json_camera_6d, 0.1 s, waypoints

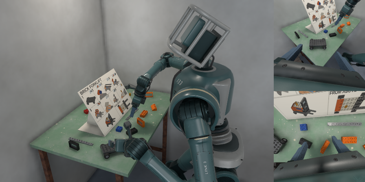R -19 123 1382, -27 84 47, 24 -41 88, 82. L -58 227 1002, -29 11 95, 96 6 28, 110. Base. Camera 802, -3 -90 -43
{"right": {"position": [-0.019, 0.123, 1.382], "rotation": [-0.933, -0.349, 0.091, 0.240, -0.413, 0.879], "gripper": 0.082}, "left": {"position": [-0.058, 0.227, 1.002], "rotation": [0.029, -0.993, 0.118, 0.958, 0.062, 0.280], "gripper": 0.110}, "base": [0.000, 0.000, 0.000]}

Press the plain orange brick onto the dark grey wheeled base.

{"right": {"position": [0.006, 0.105, 1.428], "rotation": [-0.928, -0.360, 0.097, 0.252, -0.414, 0.875], "gripper": 0.082}, "left": {"position": [-0.059, 0.227, 1.002], "rotation": [0.030, -0.992, 0.119, 0.958, 0.062, 0.280], "gripper": 0.110}, "base": [0.000, 0.001, -0.001]}
